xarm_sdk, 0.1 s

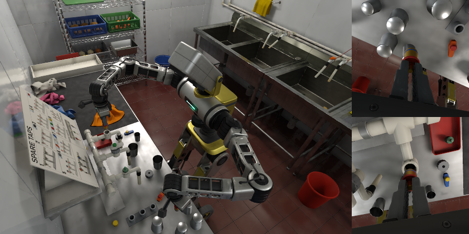R 504 -188 285, 0 0 -100, 1 -100 0, 8. L 376 338 222, -20 -5 -98, 26 -97 -1, 8. Base. Camera 643 662 1095, -41 -61 -68, -86 51 7
right.set_servo_cartesian([504.4, -188.3, 285.5, 179.9, 0.0, 0.4])
right.set_gripper_position(59)
left.set_servo_cartesian([375.8, 338.5, 222.3, -179.6, 11.9, 15.0])
left.set_gripper_position(59)
base.move(0.0, 0.0, 0.0)

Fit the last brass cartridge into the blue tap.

right.set_servo_cartesian([504.2, -187.3, 279.5, 179.8, 0.0, 0.4])
right.set_gripper_position(0)
left.set_servo_cartesian([375.8, 338.3, 222.7, -179.6, 11.8, 15.0])
left.set_gripper_position(1)
